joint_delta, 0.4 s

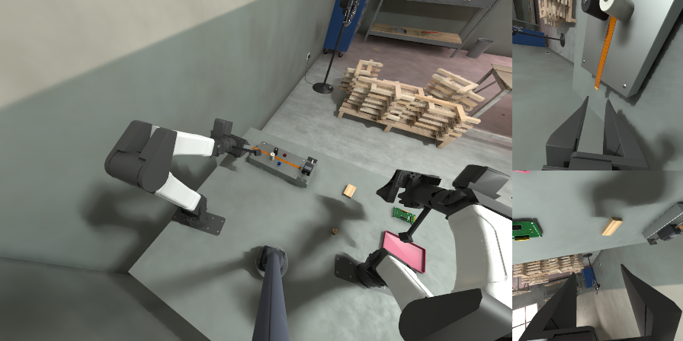R joints -24 -38 139 39 59 -21, 298 -323 946, 72 25 -65, -21 97 14, 75. L joints 4 -12 149 -6 87 85, 412 224 881, 74 -10 -66, -65 13 -75, 30. Camera -91 22 1455, 56 18 -81, 30 -95 0

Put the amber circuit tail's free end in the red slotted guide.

L510567475457508507500
